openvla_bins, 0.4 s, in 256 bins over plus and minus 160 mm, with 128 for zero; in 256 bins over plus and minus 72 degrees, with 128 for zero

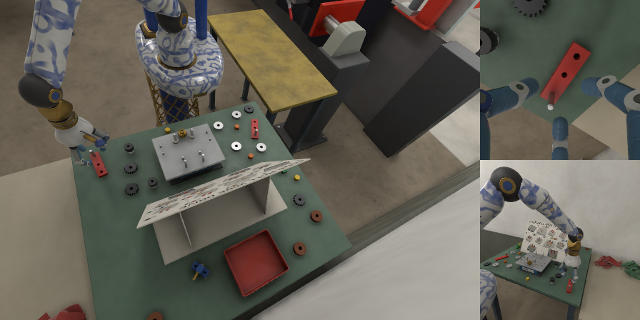R -469 -24 712, -13 51 85, -82 43 -38, 49, tips 0 -33 146, 28 16 146, -28 17 147. Base. Camera 725, 12 -51 -85

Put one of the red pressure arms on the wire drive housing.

118 132 128 128 128 129 89 128 128 128 128 128 128 128 128 128 128 128 128
